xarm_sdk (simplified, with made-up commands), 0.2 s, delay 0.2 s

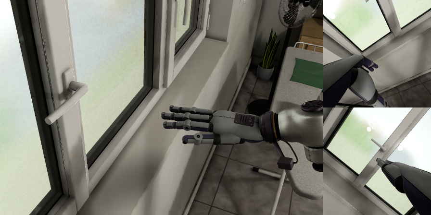R 533 -120 1246, 48 -5 -88, 88 -4 48, 34, tips 62 114 82, 33 158 106, 5 170 111, -22 162 105. L 395 212 1186, 0 0 -100, -100 0 0, 106, tips 17 12 136, 28 -115 137, 6 -116 138, -18 -116 134. Camera 510 476 1806, 16 -79 -60, -97 -23 4
right.set_servo_cartesian([533.0, -119.8, 1246.1, 151.5, 1.5, 86.5])
right.set_gripper_position(272)
right.move_thumb(61.6, 114.1, 82.0)
right.move_index(33.4, 158.4, 105.5)
right.move_middle(5.5, 170.3, 110.9)
right.move_ring(-22.4, 161.6, 104.7)
left.set_servo_cartesian([394.7, 212.0, 1185.6, -180.0, 0.1, -90.0])
left.set_gripper_position(850)
left.move_thumb(16.5, 12.1, 135.8)
left.move_index(28.4, -114.9, 137.3)
left.move_middle(5.5, -115.6, 137.8)
left.move_ring(-17.6, -116.1, 133.8)

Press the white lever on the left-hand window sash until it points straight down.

right.set_servo_cartesian([607.7, -69.6, 1278.2, 135.7, 0.8, 84.7])
right.set_gripper_position(270)
right.move_thumb(60.9, 114.4, 82.1)
right.move_index(33.1, 158.2, 105.8)
right.move_middle(5.5, 169.8, 110.9)
right.move_ring(-22.3, 161.4, 104.3)
left.set_servo_cartesian([394.5, 212.0, 1185.5, -180.0, 0.0, -90.0])
